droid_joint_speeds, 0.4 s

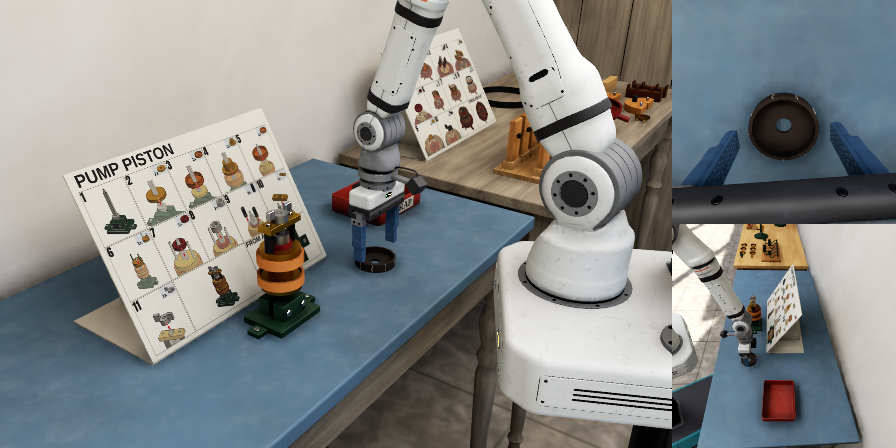R joints 30 27 134 0 19 -1, 382 -182 39, 0 0 -100, 47 88 0, 90. Torso joints 490. Base. Camera 260 999 647, 15 -89 -43, -99 -17 0

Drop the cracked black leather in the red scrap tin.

[0.00, 0.12, 0.00, 0.00, -0.12, 0.00, 0.18, 0.000, 0.000, 0.000, 0.000]
